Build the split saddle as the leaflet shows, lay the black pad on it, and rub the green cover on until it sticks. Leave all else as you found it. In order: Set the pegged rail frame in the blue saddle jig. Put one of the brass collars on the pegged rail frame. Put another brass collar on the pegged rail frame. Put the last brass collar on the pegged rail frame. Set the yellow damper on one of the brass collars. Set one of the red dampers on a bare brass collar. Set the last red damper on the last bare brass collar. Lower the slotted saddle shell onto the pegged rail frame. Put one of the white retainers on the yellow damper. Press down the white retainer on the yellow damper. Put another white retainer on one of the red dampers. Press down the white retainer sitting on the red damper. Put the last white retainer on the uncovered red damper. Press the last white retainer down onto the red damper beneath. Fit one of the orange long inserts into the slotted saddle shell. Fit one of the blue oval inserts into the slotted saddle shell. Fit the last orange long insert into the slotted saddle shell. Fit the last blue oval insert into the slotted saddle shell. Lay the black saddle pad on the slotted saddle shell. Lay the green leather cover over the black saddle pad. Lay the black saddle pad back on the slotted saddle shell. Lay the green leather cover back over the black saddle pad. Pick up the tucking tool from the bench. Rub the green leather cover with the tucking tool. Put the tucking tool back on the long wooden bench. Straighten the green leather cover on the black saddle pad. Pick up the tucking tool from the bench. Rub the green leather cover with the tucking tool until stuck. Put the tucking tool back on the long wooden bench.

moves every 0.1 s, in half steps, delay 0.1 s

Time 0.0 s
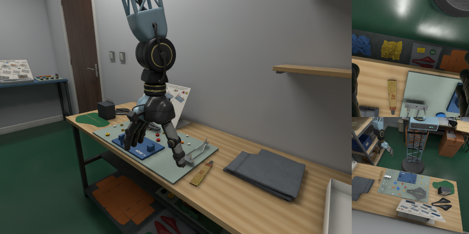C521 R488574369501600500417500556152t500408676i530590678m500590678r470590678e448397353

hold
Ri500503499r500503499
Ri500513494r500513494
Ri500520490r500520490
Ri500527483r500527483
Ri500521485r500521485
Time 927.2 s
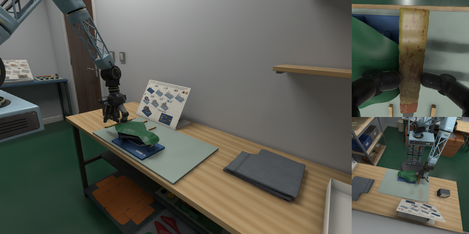C521 R425604492516598487427521565026t500475657i530618663m500524661r470627655e371436464

hold
hold
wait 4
R505498496
R509498494
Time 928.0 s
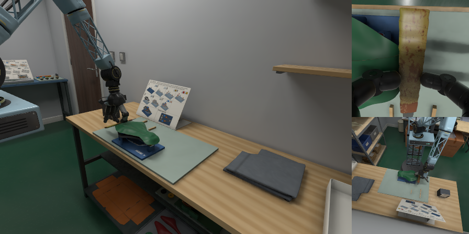C521 R425604492516598486427521565026t500475657i530618663m500524661r470627655e371436464

R509498494
R506498494
R502498497i500504497
hold
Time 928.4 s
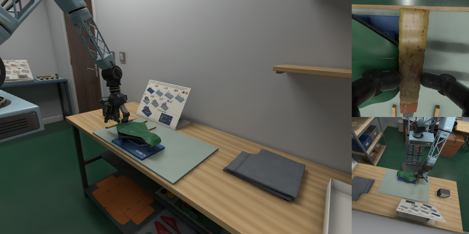C521 R426604491515598487427521565025t500475657i530619662m500524661r470627655e372435463

hold
Ri500503497
R498498503i500503497
R493494507i500504496
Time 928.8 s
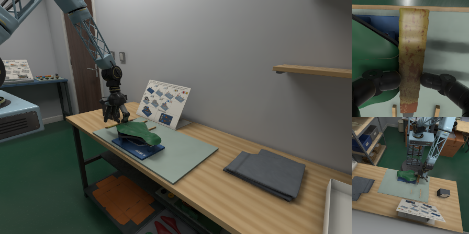C521 R426604491515598487427521565025t500475657i530623659m500524661r470627655e372435463

R486490510
R485484512
R488478511
R493472507502500504500
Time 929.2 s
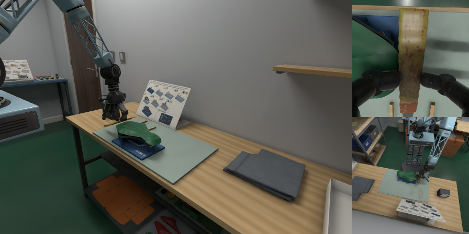C521 R424601493516598487427520565025t500475657i530626656m500523661r470627655e369433462

R501468498504500505500
R512470489506500506500
R518478483506500506500
R518488483504500505500
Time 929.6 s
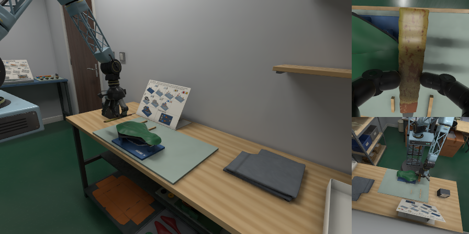C521 R425595492512599490426515565025t500475657i530626656m500523661r470627655e375428455

R512494489
hold
R500500500
hold
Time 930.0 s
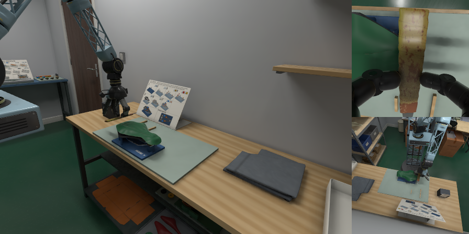C521 R427594490511599491426514566025t500475657i530626656m500523661r470627655e377427454

R504500498e496502502
R512500489e508500498
R523502479501500503500e523498493
R533508474502500504500
